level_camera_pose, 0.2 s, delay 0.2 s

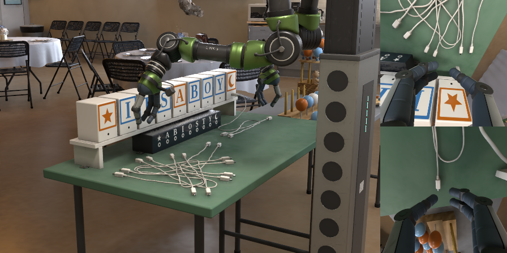R 338 453 2290, 0 99 13, -82 -8 56, 21, tips 0 -20 145, 12 19 146, -12 19 147. L -148 367 1615, -22 97 13, -53 0 -85, 21, tips 0 20 145, 12 -18 146, -12 -18 146. Base. Camera 1328, 0 24 97, 100 1 0
R584613822500599513418492556021t500500500i500500500m500500500 L463592654478597513447500415021t500500500i500500500m500500500 B500500500

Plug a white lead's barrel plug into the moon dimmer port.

R586614822501599514422492562022i500501500
